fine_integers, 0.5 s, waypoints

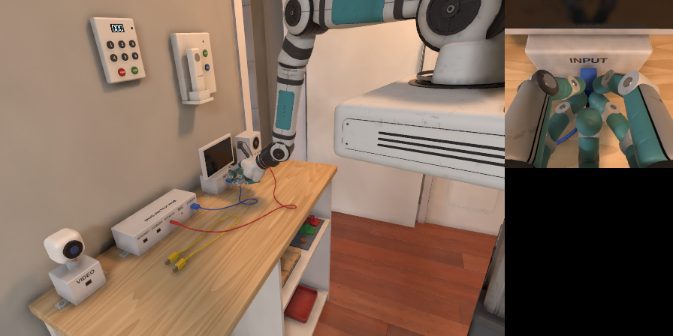R 730 -65 40, 78 21 -60, -31 -69 -65, 17, tips 0 -20 147, 20 -6 146, 5 5 147, 13 -17 94, -8 -4 147. Base. Camera -38 570 512, 67 -63 -39, -71 -70 -9
72967,-6479,4034,-22874,8071,-10067,1652,0,-2009,14674,1967,-638,14642,509,534,14698,1252,-1725,9353,-807,-431,14704,0,0,0

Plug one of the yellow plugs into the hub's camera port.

73389,-6303,4225,-22867,8011,-10126,1648,0,-2066,14613,1959,-627,14644,119,824,14397,1256,-1729,9327,20,601,13903,-84,52,-5
